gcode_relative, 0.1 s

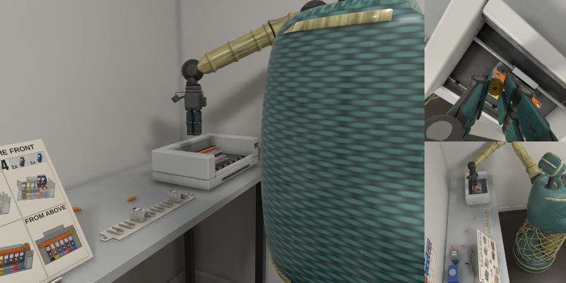R 712 -398 190, 0 1 -100, 41 -91 0, 20. Base. Camera -109 667 409, 56 -81 -20, -82 -57 -2

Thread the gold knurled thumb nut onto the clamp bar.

G91 G1 X-0.3 Y-5.7 Z0.2 A0.0 B0.0 C0.5 S0.0
